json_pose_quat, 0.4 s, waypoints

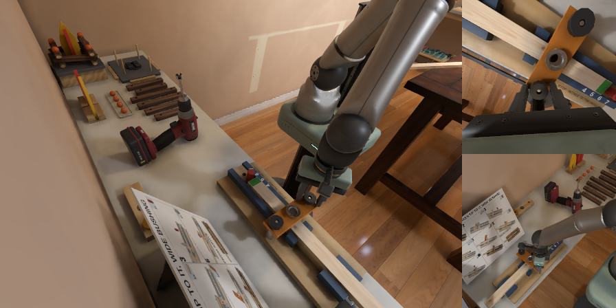R 367 256 94, 0 0 -100, 55 -83 0, 41. Base. Camera 767 381 588, -46 -52 -71, -80 60 8
{"arm": {"position": [0.367, 0.256, 0.094], "rotation": [0.001, 0.957, 0.289, 0.001], "gripper": 0.041}, "base": [0.000, 0.000, 0.000]}

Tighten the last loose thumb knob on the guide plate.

{"arm": {"position": [0.368, 0.256, 0.095], "rotation": [0.001, 0.923, 0.384, 0.001]}, "base": [0.000, 0.001, 0.000]}
